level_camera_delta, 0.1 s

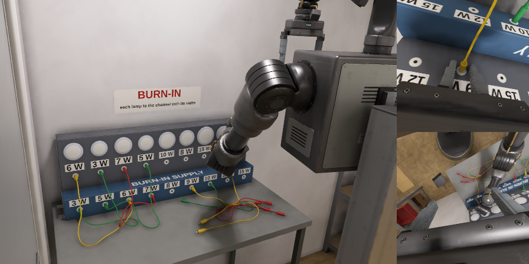R 331 78 1016, 0 100 0, -97 0 -23, 110. L 149 556 1352, -23 86 44, -89 -1 -45, 28. Base. Camera 712, 2 32 95, 100 -5 0

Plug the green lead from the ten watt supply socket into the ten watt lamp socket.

R500500500 L503494494500500500500 B500500500
